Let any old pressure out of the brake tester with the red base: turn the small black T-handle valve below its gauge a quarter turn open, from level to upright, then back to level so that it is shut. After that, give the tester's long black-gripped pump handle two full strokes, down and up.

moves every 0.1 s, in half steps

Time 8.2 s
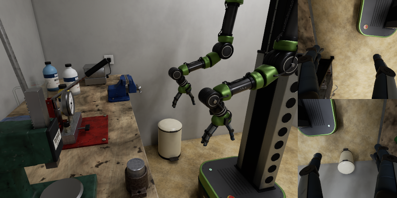C522 R557630543500600500402500480126t500425646i512574647m488574647e619542556 L579630435500600500598500520126t500575645i512426647m488426647e641542447

R502498500 L502498500t500499500i500501500m500501500
L494494498500500502500t500491500i500509500m500509500
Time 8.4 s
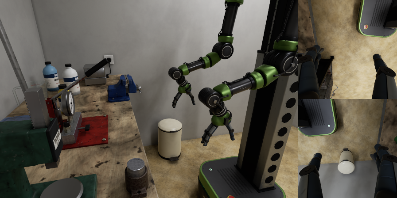C522 R557630543500600500402500480126t500425646i512574647m488574647e619542556 L579630435500600500598500520126t500575645i512426647m488426647e641542447

L480488497498500506500t500488500i500512500m500512500
L454474492497500512500t500489500i500511500m500511500
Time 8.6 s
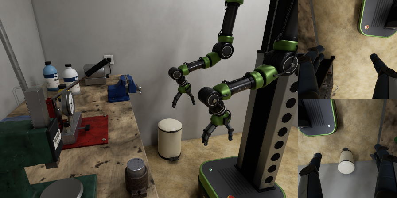C522 R557629543500600500402500480126t500425646i512574647m488574647e619542556 L577628435498600500598502520113t500566646i512436647m488436647e640542447

L427460486495500518500t500489500i500511500m500511500
L405446481493500524500t500489500i500511500m500511500
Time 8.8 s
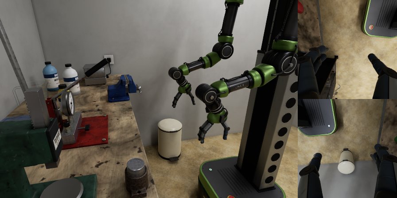C522 R557629543500600500402500480126t500425646i512574647m488574647e619542556 L570625433492600498598508520101t500560646i512441647m488441647e639541447

L395438479493500528500t500489500i500511500m500511500
L389434480494500530500t500489500i500511500m500511500
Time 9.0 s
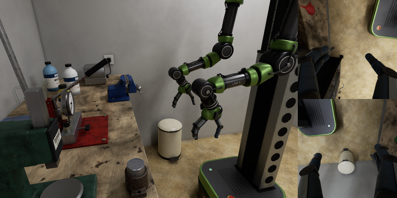C522 R557629543500600500402500480126t500425646i512574647m488574647e619542556 L560619431484599496597517520088t500553646i512448647m488448647e635541447

L389434482494500530500t500489500i500511500m500511500
L389434482494500530500t500489500i500511500m500511500
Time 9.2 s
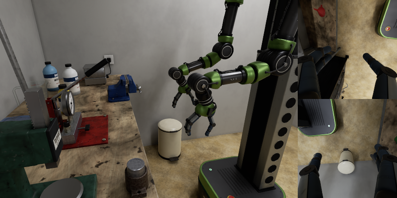C522 R557629543500600500402500480126t500425646i512574647m488574647e619542556 L550614430475597494595526519075t500547646i512455647m488455647e632540446

L389434482492500530500t500489500i500511500m500511500
L387434482492500532500t500489500i500512500m500512500
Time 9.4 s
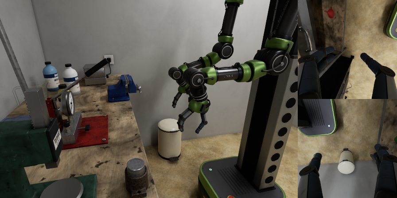C522 R557629543500600500402500480126t500425646i512574647m488574647e619542556 L540608428466594492592535519062t500540646i512461647m488461647e628540445

L387436482492500532500t500488500i500512500m500512500
L387438482494500532500t500488500i500512500m500512500
